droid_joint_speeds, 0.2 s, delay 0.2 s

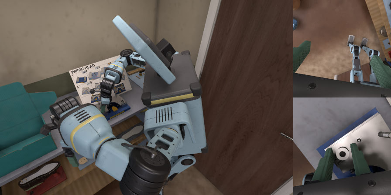R joints 100 42 -96 119 64 -75 63, 450 -141 932, 28 9 -96, 32 -95 0, 31. L joints -4 123 39 114 123 -88 41, 384 340 1184, 0 0 -100, 0 -100 0, 110. Torso joints 472. Base. Camera 133 712 1770, 1 -77 -64, -100 -4 3

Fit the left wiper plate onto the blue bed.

[0.18, 0.02, 0.18, 0.05, 0.28, -0.18, -0.05, 0.72, -0.01, 0.00, 0.00, -0.01, 0.00, 0.00, 0.00, 0.00, 0.000, 0.000, 0.000, 0.00]
